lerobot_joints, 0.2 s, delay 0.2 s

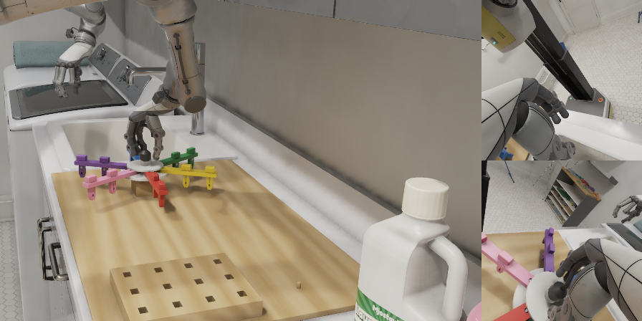R joints 105 29 -135 89 7 38 61, 546 31 117, 0 0 -100, -51 86 0, 47, tips 13 19 134, 25 82 135, 7 82 135, -11 83 132. L joints 84 92 -99 102 135 -87 -121, 444 486 186, 0 0 -100, 73 69 0, 38, tips 14 -23 134, 26 -77 136, 7 -77 136, -11 -43 71. Torso joints 889. Base. Camera 146 -1330 541, 42 86 -30, 90 -42 4
{"right_j1.pos": 105.3, "right_j2.pos": 29.1, "right_j3.pos": -134.6, "right_j4.pos": 89.0, "right_j5.pos": 6.5, "right_j6.pos": 37.9, "right_j7.pos": 60.6, "right_grip.pos": 45, "right_thumb_x.pos": 13.5, "right_thumb_y.pos": 19.1, "right_thumb_z.pos": 133.5, "right_index_x.pos": 25.3, "right_index_y.pos": 81.8, "right_index_z.pos": 135.2, "right_middle_x.pos": 6.9, "right_middle_y.pos": 82.1, "right_middle_z.pos": 135.1, "right_ring_x.pos": -11.3, "right_ring_y.pos": 82.8, "right_ring_z.pos": 131.7, "left_j1.pos": 84.4, "left_j2.pos": 92.0, "left_j3.pos": -98.6, "left_j4.pos": 101.8, "left_j5.pos": 135.2, "left_j6.pos": -86.7, "left_j7.pos": -121.2, "left_grip.pos": 36, "left_thumb_x.pos": 14.1, "left_thumb_y.pos": -23.5, "left_thumb_z.pos": 134.2, "left_index_x.pos": 26.1, "left_index_y.pos": -77.4, "left_index_z.pos": 135.6, "left_middle_x.pos": 7.1, "left_middle_y.pos": -77.4, "left_middle_z.pos": 135.5, "left_ring_x.pos": -11.0, "left_ring_y.pos": -43.3, "left_ring_z.pos": 71.2, "t1.pos": 888.6, "forward.pos": 0.0, "left.pos": 0.0, "turn_left.pos": 0.0}

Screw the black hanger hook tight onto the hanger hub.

{"right_j1.pos": 105.3, "right_j2.pos": 29.2, "right_j3.pos": -134.6, "right_j4.pos": 89.0, "right_j5.pos": 6.5, "right_j6.pos": 37.9, "right_j7.pos": 60.7, "right_grip.pos": 33, "right_thumb_x.pos": 14.3, "right_thumb_y.pos": 24.9, "right_thumb_z.pos": 133.5, "right_index_x.pos": 24.5, "right_index_y.pos": 75.0, "right_index_z.pos": 135.2, "right_middle_x.pos": 6.9, "right_middle_y.pos": 74.3, "right_middle_z.pos": 135.1, "right_ring_x.pos": -11.3, "right_ring_y.pos": 73.1, "right_ring_z.pos": 131.7, "left_j1.pos": 84.4, "left_j2.pos": 92.0, "left_j3.pos": -98.6, "left_j4.pos": 101.8, "left_j5.pos": 135.2, "left_j6.pos": -86.7, "left_j7.pos": -121.2, "left_grip.pos": 36, "left_thumb_x.pos": 13.6, "left_thumb_y.pos": -23.4, "left_thumb_z.pos": 134.2, "left_index_x.pos": 26.1, "left_index_y.pos": -77.0, "left_index_z.pos": 135.6, "left_middle_x.pos": 7.1, "left_middle_y.pos": -76.7, "left_middle_z.pos": 135.5, "left_ring_x.pos": -11.0, "left_ring_y.pos": -43.3, "left_ring_z.pos": 71.3, "t1.pos": 888.6, "forward.pos": 0.1, "left.pos": 0.0, "turn_left.pos": 0.0}
